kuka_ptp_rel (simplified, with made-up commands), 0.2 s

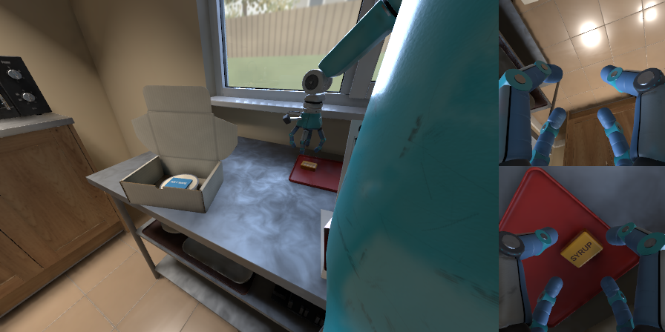R joints 51 104 -97 91 111 -44 73, 272 -656 99, 0 0 -100, 8 -100 0, 63, tips 0 -39 123, 39 0 123, 0 38 123, -39 0 123. L joints 84 51 -74 127 88 -86 34, 348 141 248, 7 0 -100, -52 85 -4, 52, tips 0 33 123, 33 0 123, 0 -33 123, -33 0 123. Torso joints 506. Base. Head -56 30. Camera 127 -75 344, 48 -72 -50, -83 -56 0

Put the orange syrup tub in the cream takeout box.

R: PTP_REL {A1 -2.70, A2 -1.81, A3 -0.82, A4 -2.93, A5 2.64, A6 2.81, A7 -3.50}
R: GRIP(63.8)
L: GRIP(53.1)
